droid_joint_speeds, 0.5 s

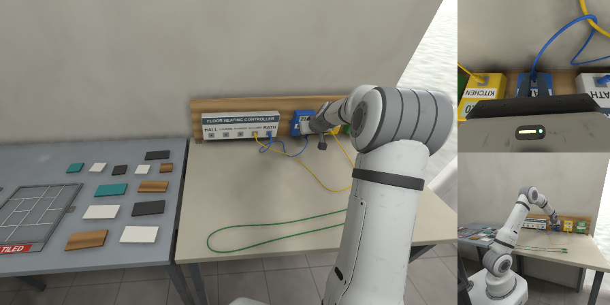R joints 1 33 89 25 21 -42, 778 21 63, 61 14 -78, -32 94 -8, 13. Torso joints 367. Base. Head 14 40. Camera 6 171 558, 74 19 -64, 24 -97 0

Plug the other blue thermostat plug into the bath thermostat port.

[-0.02, 0.07, -0.12, -0.08, 0.04, 0.09, 1.00, 0.000, 0.000, 0.000, 0.000, 0.00, 0.00]
